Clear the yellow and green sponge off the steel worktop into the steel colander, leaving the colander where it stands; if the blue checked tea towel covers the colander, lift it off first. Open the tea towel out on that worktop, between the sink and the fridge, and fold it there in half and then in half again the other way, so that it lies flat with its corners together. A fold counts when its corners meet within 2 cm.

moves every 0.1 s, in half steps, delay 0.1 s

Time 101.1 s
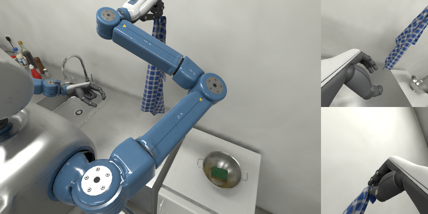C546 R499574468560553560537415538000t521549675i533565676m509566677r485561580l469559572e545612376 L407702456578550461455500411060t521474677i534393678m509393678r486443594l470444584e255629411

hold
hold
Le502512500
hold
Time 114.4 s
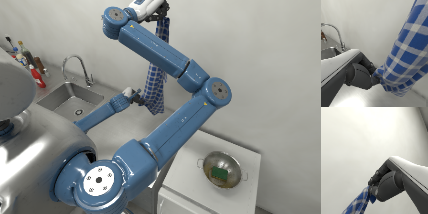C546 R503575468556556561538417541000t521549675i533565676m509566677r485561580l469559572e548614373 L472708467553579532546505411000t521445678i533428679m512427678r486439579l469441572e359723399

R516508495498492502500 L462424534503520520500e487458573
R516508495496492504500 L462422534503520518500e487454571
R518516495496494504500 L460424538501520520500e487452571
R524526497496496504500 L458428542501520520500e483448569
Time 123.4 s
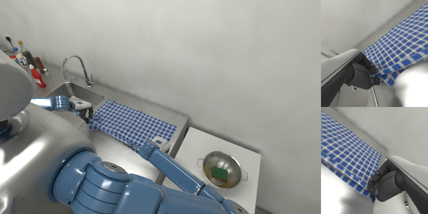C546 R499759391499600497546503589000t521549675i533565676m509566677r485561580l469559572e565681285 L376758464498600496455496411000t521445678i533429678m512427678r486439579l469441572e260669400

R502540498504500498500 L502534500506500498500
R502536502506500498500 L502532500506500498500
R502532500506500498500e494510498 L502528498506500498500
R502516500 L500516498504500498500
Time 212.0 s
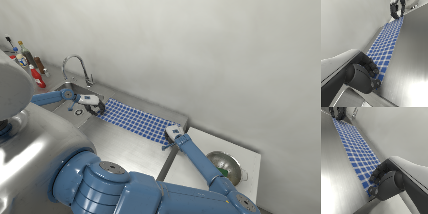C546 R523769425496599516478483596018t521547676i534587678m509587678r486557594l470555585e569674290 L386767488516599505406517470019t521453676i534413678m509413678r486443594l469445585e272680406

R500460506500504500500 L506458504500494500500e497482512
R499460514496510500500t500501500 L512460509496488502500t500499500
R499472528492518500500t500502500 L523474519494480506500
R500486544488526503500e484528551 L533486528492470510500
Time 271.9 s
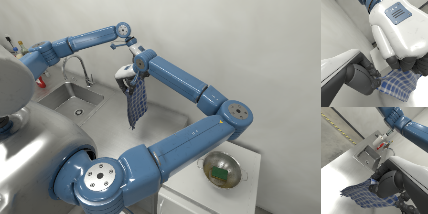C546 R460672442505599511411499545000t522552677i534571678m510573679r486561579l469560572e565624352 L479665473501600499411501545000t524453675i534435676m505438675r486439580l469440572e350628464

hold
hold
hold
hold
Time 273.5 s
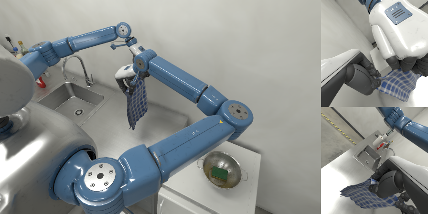C546 R460672442505599511411499545000t522552677i534571678m510573679r486561579l469560572e565624352 L479665473501600499411501545000t524453675i534435676m505438675r486439580l469440572e350628464

hold
hold
hold
hold
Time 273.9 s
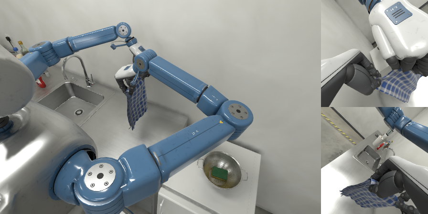C546 R460672442505599511411499545000t522552677i534571678m510573679r486561579l469560572e565624352 L479665473501600499411501545000t524453675i534435676m505438675r486439580l469440572e350628464

hold
R482500503 L482500507
R465506512502500502500 L465504514502500502500
R439512523502500504500 L441510525502500504500
R421514530502500504500 L424514534502500504500
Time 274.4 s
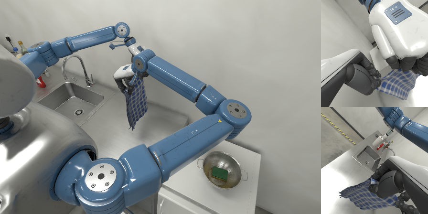C546 R457673444504599511411499545000t522552677i534571678m510573679r486561579l469560572e563624355 L476666474500600500411500545000t524453675i534435676m505438675r486439580l469440572e347629464

R410516534502500504500 L412516538502500504500e444504495
R406518537504500504500 L406518541502500506500e442502493
R406518535504500506500 L408516540502500506500e448500492
R408518534506500506500 L410518538502500506500
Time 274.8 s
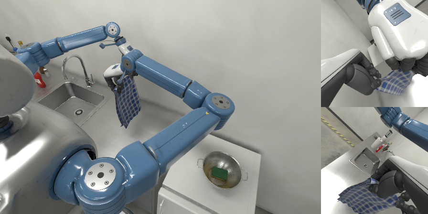C546 R439677451502599512411496545000t522552677i534571678m510573679r486561579l469560572e553628367 L459669482498600502411497545000t524453675i534435676m505438675r486439580l469440572e334629462

R410518534506500506500 L412516536504500506500
R410518534506498508500e436522553 L410516536504500508500
R410518534 L410516538502500508500
R410518534506500506500 L410518540502500508500
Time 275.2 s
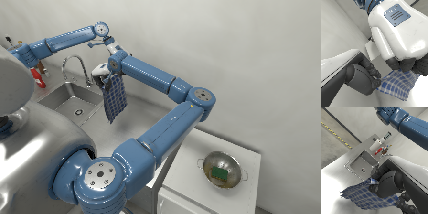C546 R420681460498599513411492544000t522552677i534571678m510573679r486561579l469560572e539631380 L439674490494600504411493545000t524453675i534435676m505438675r486439580l469440572e321630459

R408518534506500508500 L410518538502500506500e461500488
R408518534506500508500 L410518538504500506500e457492486
R408518534506500508500 L410516538504500508500
R410518534 L410516538504500508500
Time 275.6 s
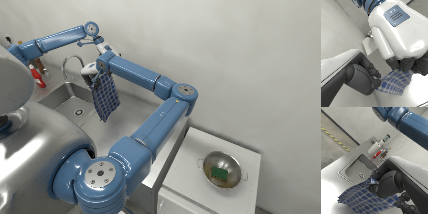C546 R398686470494599515411488543000t522552677i534571678m510573679r486561579l469560572e520637392 L417679500490599505411489545000t524453675i534435676m505438675r486439580l469440572e307630454

R412516534506500506500e418520536 L412514538
R413514532506500508500e419518532 L416514538502500506500
R419512530 L422510536502500506500
R427510527504500506500 L429508531504500506500
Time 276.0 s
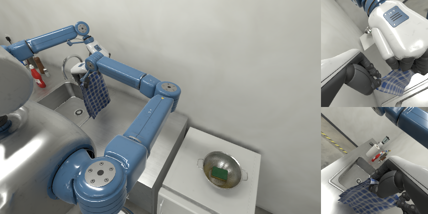C546 R381690477491598517411484543000t522552677i534571678m510573679r486561579l469560572e508639397 L401682507488599506412486545000t525453675i534435676m505438675r486439580l469440572e300630451

R431506527 L435506529504500506500
R433504527504500504500 L435506531
R433504527506500504500 L433504531502500504500e492494496
R433508527 L433506531
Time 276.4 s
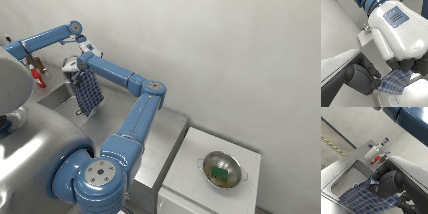C546 R366692484488598517411482542000t522552677i534571678m510573679r486561579l469560572e492641401 L386684514485599508412483545000t524453675i534435676m505438675r486439580l469440572e295630449

R439516523504502504500 L439514529502500504500
R447526521504502504500e434516505 L449526524502500504500
R467538512 L467540516
R482546505 L484548507
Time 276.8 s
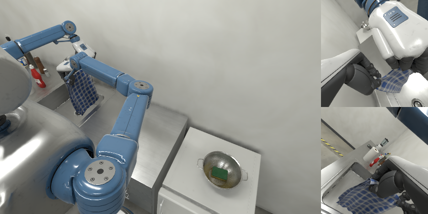C546 R353696491487597519412480542000t522552677i534571678m510573679r486561579l469560572e478643403 L373688521484598508412482545000t525453675i534435676m505438675r486439580l469440572e292630447

R494552498 L496552500
R498552496 L502550498502500502500
R500546494 L502544496
R500536494 L500534496e510510504
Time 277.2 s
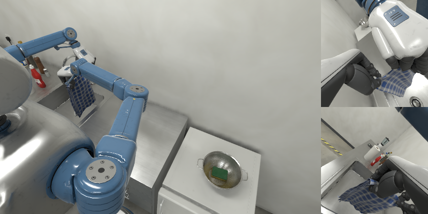C546 R351709492487597519412479542000t522552677i534571678m510573679r486561579l469560572e474650402 L370701522482598508413481545000t524453675i534435676m505438675r486439580l469440572e292634446

R500520494 L500518496
hold
hold
L502494498
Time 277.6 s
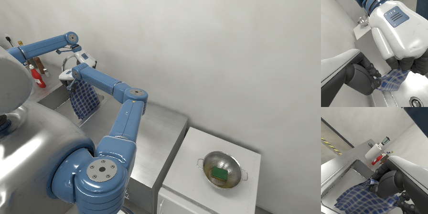C546 R351713492486597520412479542000t522552677i534571678m510573679r486561579l469560572e474652401 L370705522482598508413480545000t524453675i534435676m505438675r486439580l469440572e292634446

R500496494
hold
hold
hold
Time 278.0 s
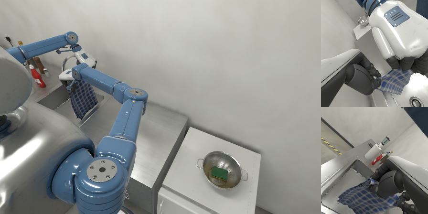C546 R351713492486597520412479542000t522552677i534571678m510573679r486561579l469560572e473652401 L370705522482598509413480544000t524453675i534435676m505438675r486439580l469440572e292634446

hold
hold
hold
hold
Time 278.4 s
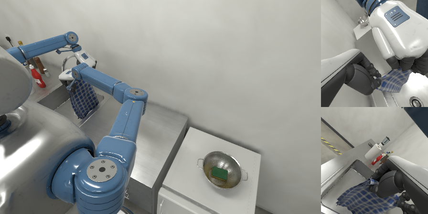C546 R351713492486597520412479542000t522552677i534571678m510573679r486561579l469560572e473652401 L370705522482598509413480544000t525453675i534435676m505438675r486439580l469440572e292634446

hold
hold
hold
hold
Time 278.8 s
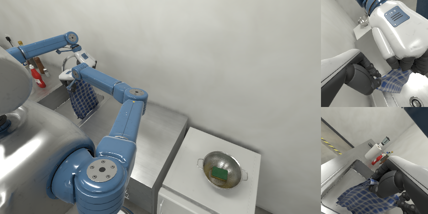C546 R351713492486597520412479542000t522552677i534571678m510573679r486561579l469560572e473652401 L370705522482598509413480544000t524453675i534435676m505438675r486439580l469440572e292634446

hold
hold
hold
hold
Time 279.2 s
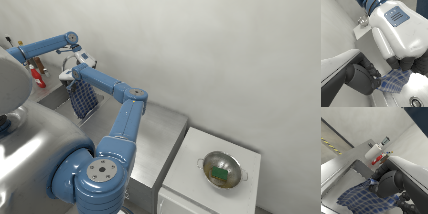C546 R351713492486597520412479542000t522552677i534571678m510573679r486561579l469560572e473652401 L370705522482598509413480544000t524453675i534435676m505438675r486439580l469440572e292634446

hold
hold
hold
hold
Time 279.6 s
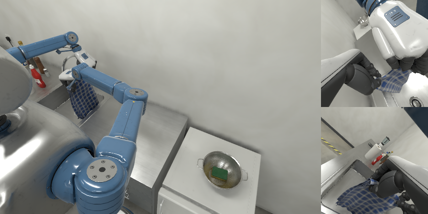C546 R351713492486597520412479542000t522552677i534571678m510573679r486561579l469560572e473652401 L370705522482598509413480544000t525453675i534435676m505438675r486439580l469440572e292634446

hold
hold
hold
hold
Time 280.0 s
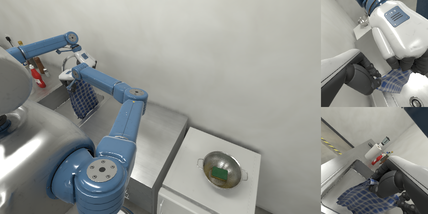C546 R351713492486597520412479542000t522552677i534571678m510573679r486561579l469560572e473652401 L370705522482598509413480544000t525453675i534435676m505438675r486439580l469440572e292634446

hold
R517498485 L517496487
R535498476500500498500e528498499 L537498478500500498500
R551500472498500496500e540494498 L555498471500500496500
R557498467496500496500 L565498467498500494500
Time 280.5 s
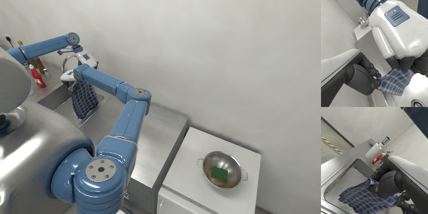C546 R357713489488597520412480542000t522552677i534571678m510573679r486561579l469560572e481651401 L377705519484598508412482544000t524453675i534435676m505438675r486439580l469440572e293635447

R558500465496500494500 L564498463498500494500
R556500465496500494500 L564498463498500494500
R554500465496500494500 L562500463498500494500e527510513
R556502465496500494500 L562502465498500494500e527506513
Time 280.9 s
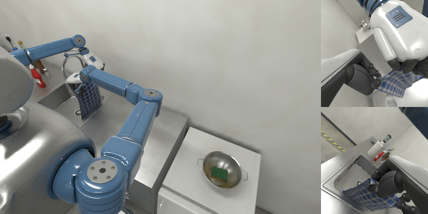C546 R368714483491598518411484543000t522552677i534571678m510573679r486561579l469560572e491651399 L389706513487599506412485544000t524453675i534435676m505438675r486439580l469440572e295637448

R556504465496500494500 L562504465498500494500
R559508467496502494500e543494488 L562508465498500494500
R559510467496502494500 L562512465498502494500
R557514467496500494500 L562514465498502494500
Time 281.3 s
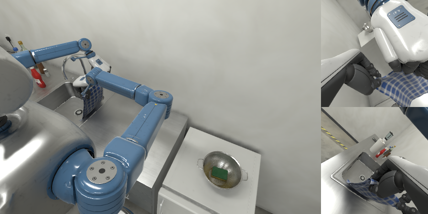C546 R382716476495599517411488544000t522552677i534571678m510573679r486561579l469560572e505650395 L404708505491599504411490545000t524453675i534435676m505438675r486439580l469440572e301640450

R555518467496500494500 L560520465498500494500
R553522467496500494500 L559522467498500494500
R553524469496500494500 L557524467498500494500
R553526469e533504482 L559524467498500492500e534520508
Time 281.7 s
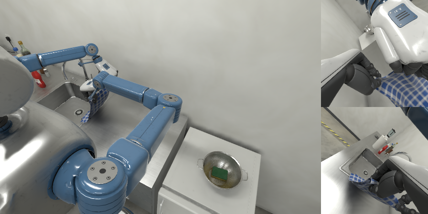C546 R393720470498599515411492544000t522552677i534571678m510573679r486561579l469560572e513651392 L415713500494600502411493545000t524453675i534435676m505438675r486439580l469440572e305643451

R553526469496500496500 L557526467
R555526469496500494500 L557526467500500494500
R553526467496500494500 L557528467498500494500
R553526469498502494500 L557528469498500494500
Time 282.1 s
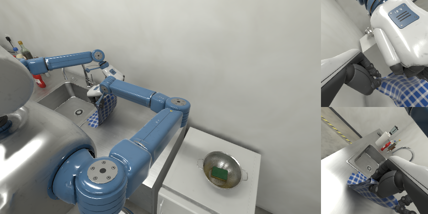C546 R404726465502599513411496545000t522552677i534571678m510573679r486561579l469560572e522652387 L427719493497600501411497545000t524453675i534435676m505438675r486439580l469440572e311647453

R551528470498502496500 L555530469500500494500
R551530470498500496500 L553530467
R549532472e529506477 L551530470e540520506
R547530474 L553530471e544518506
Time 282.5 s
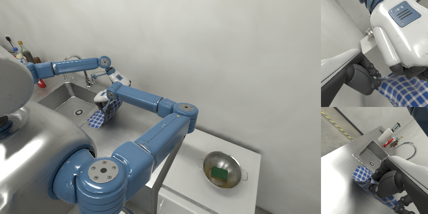C546 R417734458504599512411499545000t522552677i534571678m510573679r486561579l469560572e532655379 L440727486500600499411500545000t524453675i534435676m505438675r486439580l469440572e319653454

R547530474 L551534472e544522504
R547532472 L549534470e544526502
R547534472 L549534472e544526502
R545532474 L547532474502500496500e546526502
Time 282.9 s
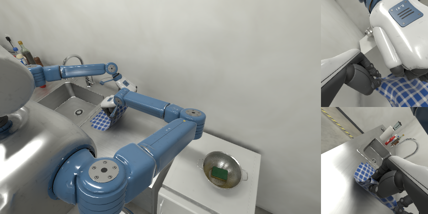C546 R425740454504599512411499545000t522552677i534571678m510573679r486561579l469560572e537656374 L450734482500600499411500545000t524453675i534435676m505438675r486439580l469440572e325656454

R539528476 L541528476
R531520481 L529522481502500498500
R515510487 L517510487
hold
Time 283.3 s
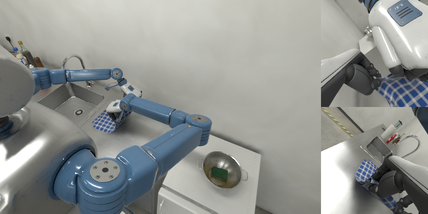C546 R433746450504599511411499545000t522552677i534571678m510573679r486561579l469560572e543659367 L458740478501600500411501545000t524453675i534435676m505438675r486439580l469440572e332661454

hold
hold
R500498496 L500498498
hold
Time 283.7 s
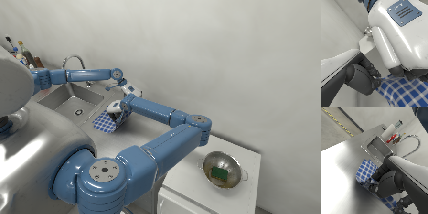C546 R433746450505599511411499545000t522552677i534571678m510573678r486561579l469560572e543659367 L458740478501600500411501545000t524453675i534435676m505438675r486439580l469440572e332661454

hold
R517504487502500502500 L519504487502500504500
R535510478502500506500 L537512478504500506500
R553516469504498510500 L555518469506500510500
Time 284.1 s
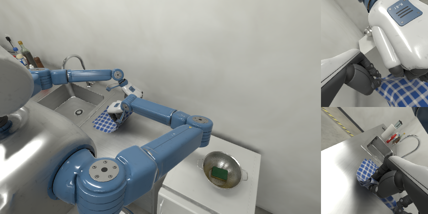C546 R435747449504599512411498545000t522552677i534571678m510573679r486561579l469560572e544659366 L460741477500600500411500545000t524453675i534435676m505438675r486439580l469440572e334661454

R564518465507498512500 L564520465507500512500e580500508
R568522463507500512500 L568522463507502512500
R564522463505500512500 L566524463508502510500
R562522465505498512500e537496444 L562524463508500510500
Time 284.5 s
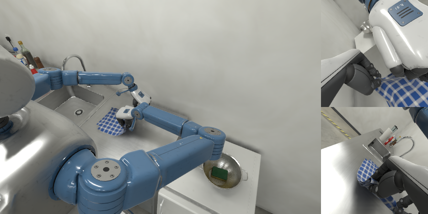C546 R448751442495599516411489544000t522552677i534571678m510573679r486561579l469560572e554661352 L473746470491600504411490545000t524453675i534435676m505438675r486439580l469440572e348661456

R561522467507498512500e535494444 L562524465508500510500
R561524467507498512500e529504441 L561524467508500510500
R559526467505498512500e521522437 L556528465509500512500
R553524471507498514500e513540429 L553526469509500514500
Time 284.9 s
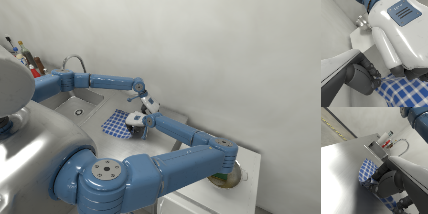C546 R463757435485597521412477542000t522552677i534571678m510573679r486561579l469560572e564662335 L487753463481598509413479544000t524453675i534435676m505438675r486439580l469440572e369663454

R549524472507498516500e502560422 L549526472511500516500
R547524474509498518500e494570416 L547526474511500516500
R545524474509498518500e484572421 L543526472511502516500
R539522478509498516500e481564433 L537524476511502516500
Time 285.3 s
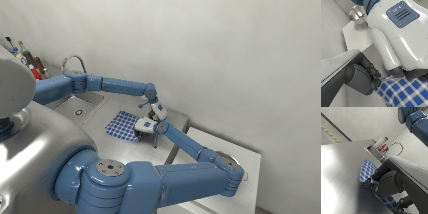C546 R471761430474593526415466539000t522552677i534571678m510573679r486561579l469560572e565671321 L496759459470594514416467543000t524453675i534435676m505438675r486439580l469440572e384662451

R529518483507498514500e480550453 L529518481509500512500
R514510489504498508500 L516510489506500506500
hold
hold
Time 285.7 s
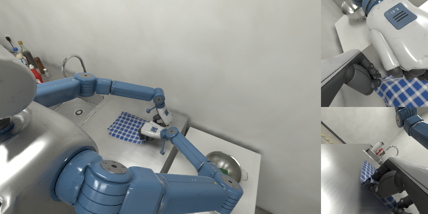C546 R477765427466589529417457536000t522552677i534571678m510573678r486561579l469560572e562681309 L502762455463591519419458541000t524453675i534435676m505438675r486439580l469440572e397662445

hold
hold
hold
R498498500
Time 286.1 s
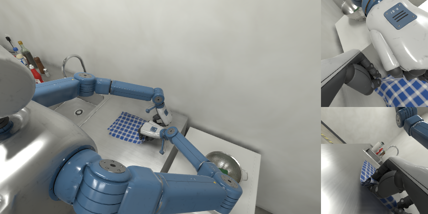C546 R477764428467590529417457536000t522552677i534571678m510573678r486561579l469560572e562680310 L501762456463591519419459541000t524453675i534435676m505438675r486439580l469440572e397662446

hold
hold
hold
Rt503533487i495486494m497486492r500500501l501499501 L496498498498500500500t500475492i496508497m503506496r500500501l501501501
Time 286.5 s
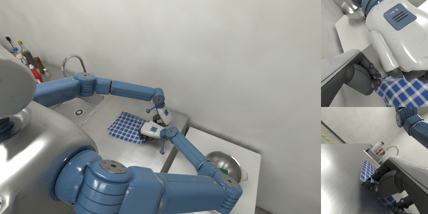C546 R477764428466590529417457536000t522552677i534571678m510573678r486561579l469560572e562680310 L502762456463591519419458541000t524453675i534435676m505438675r486439580l469440572e397662446

Rt501513494i499502499m499502497r500498506l501499502 Lt499487497i499494501m503493500r500502506l500500503
Rt500491499i501517501m500517500r500497512l501497507 L498498498t497501501i500479503m503476503r500504512l502504507
Rt500482500i500522501m501524501r500499508l501497511 Lt497508502i501478501m500479502r500502507l501502506
Rt500478501i499521500m500523501r500499504 Lt497512502i500479500m500476502
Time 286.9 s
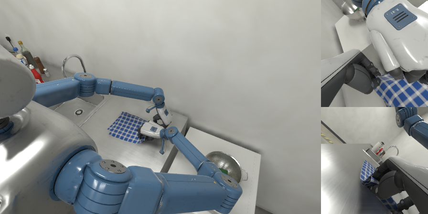C546 R476764428466590529417457536009t522551675i534580679m509582677r486558588l469557577e562680310 L502762456463591519419459541006t523450675i534423679m508422676r486442588l470443577e397662445

Rt500488501i499514499m500512500r500500503 Lt499508501i500487499m500488501r500500503l500501502
Rt500497500i500506499m500503500l500500502 Lt500502500i499496499m500494500r500500503l500500502
Rm500499500r500500503 Lm500501500l500500502
Rr500499502 Li500501500r500500502l500500502
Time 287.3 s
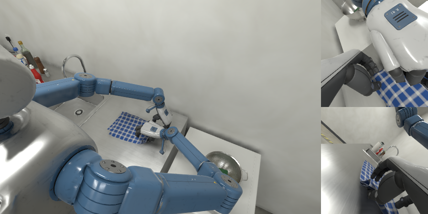C546 R476764428466590529417457536043t521534677i533598678m509598678r486558593l469556585e562680310 L502762456463591519419459541031t522459676i534408678m508408678r486442592l469444582e397662445

Rr500499502 Lr500501502l501501503
R498494498 L500490498l500500502
R500488496 L504474496l501500502
R504480496 L508458492
R506476494 L510450492
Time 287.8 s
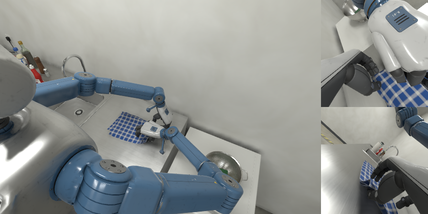C546 R477762428466590529417457536043t521534677i533598678m509598678r486557594l470556585e563679309 L503758455463591519419459541030t522459676i534408678m508408678r486443594l470444584e397661446

R508474494 L500450494500498498500t500504500i500496500m500496500
R508474494 L482454499496496492500t500507500i500493500m500492500e469486519
R506474496 L456462506493494484500t500507500i500493500e425494532
R504476496 L431470515489492477500e386506535
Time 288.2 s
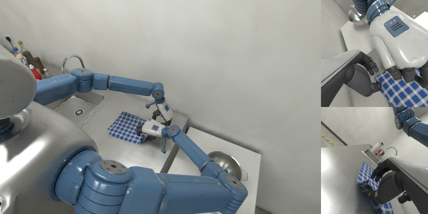C546 R479758426466590529417457536043t521534677i533598678m509598678r486557594l470556585e565677308 L502749454467593517417463540040t522464677i534403678m509403678r486443594l470444584e394658449

R506476494 L413478518487490471500e359518531
R508476492 L403478521484488469500
R510478490t500503500i500497500m500497500 L401480519484488469500
R510480490498502498500t500505500i500495500m500494500 L401482519484488469500
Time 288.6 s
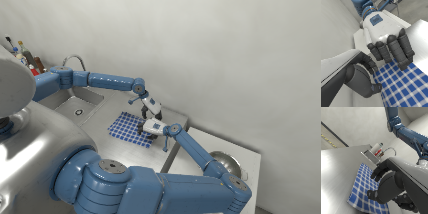C546 R481753425467590529417457536041t521535677i533598678m509598678r486557594l470556585e567673305 L483744458490599506407488536045t521467676i534400678m509400678r486443594l470444584e355661456

R510484490494504496500t500505500i500495500 L401486515485488473500
R510484492492506494500t500502499i500498499m500499499 L398490513487486479500e369508480
R514484491490508494500t501510498i500495499m500495498r500500497l501500498 L396496509491484486500
R513484487488508493500t500501500i500499500m500499500r499500500l501500500e519456513 L394502505496480496500
